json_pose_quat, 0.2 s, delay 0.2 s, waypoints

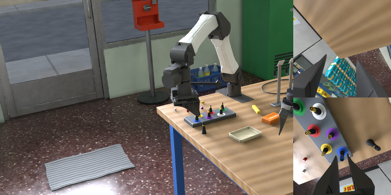R 370 -150 55, -3 -1 -100, 37 93 -2, 25. L 338 306 124, 45 -10 -89, -49 80 -34, 75. Camera 1158 1034 700, -41 -84 -37, -88 47 -9
{"right": {"position": [0.370, -0.150, 0.055], "rotation": [0.012, -0.189, -0.982, 0.007], "gripper": 0.025}, "left": {"position": [0.338, 0.306, 0.124], "rotation": [0.206, -0.293, 0.926, -0.117], "gripper": 0.075}}

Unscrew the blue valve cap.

{"right": {"position": [0.370, -0.149, 0.059], "rotation": [0.006, -0.589, -0.808, 0.012]}}
